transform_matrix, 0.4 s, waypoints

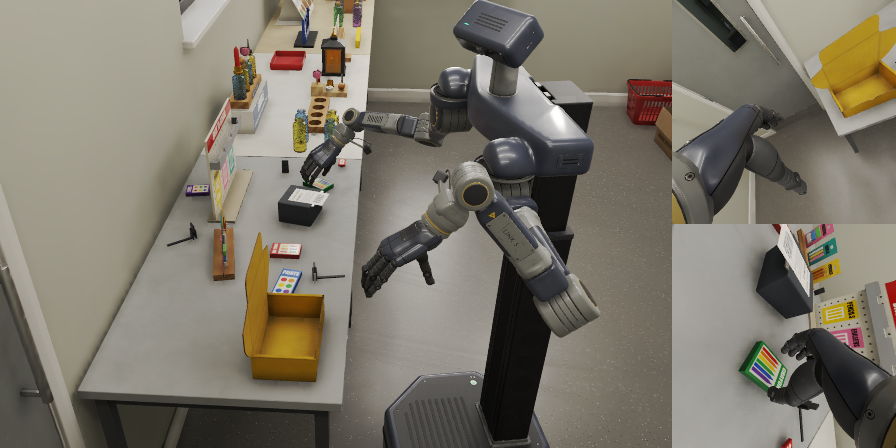R 416 -640 40, 29 -30 -91, 71 71 0, 61, tips 16 13 125, 21 87 126, 4 90 125, -12 91 122, -28 92 108. L 337 424 400, 0 0 -100, -100 0 0, 96, tips 15 12 123, 21 -106 124, 4 -106 125, -13 -107 122, -28 -104 102. Base. Camera 545 1393 1172, -8 -83 -55, -100 10 -1
right matrix: -0.644 0.707 0.293 0.416 0.641 0.707 -0.298 -0.640 -0.418 -0.004 -0.909 0.040; gripper: 0.061; thumb: 0.016 0.013 0.125; index: 0.021 0.087 0.126; middle: 0.004 0.090 0.125; ring: -0.012 0.091 0.122; little: -0.028 0.092 0.108
left matrix: 0.000 -1.000 -0.003 0.337 -1.000 0.000 -0.001 0.424 0.001 0.003 -1.000 0.400; gripper: 0.096; thumb: 0.015 0.012 0.123; index: 0.021 -0.106 0.124; middle: 0.004 -0.106 0.125; ring: -0.013 -0.107 0.122; little: -0.028 -0.104 0.102
base: 0.000 0.000 0.000

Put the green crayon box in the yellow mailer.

right matrix: -0.642 0.708 0.293 0.416 0.642 0.706 -0.299 -0.640 -0.418 -0.004 -0.908 0.025; gripper: 0.070; thumb: 0.015 0.004 0.125; index: 0.021 0.089 0.126; ring: -0.012 0.090 0.122
left matrix: 0.000 -1.000 -0.001 0.337 -1.000 0.000 -0.001 0.424 0.001 0.001 -1.000 0.400
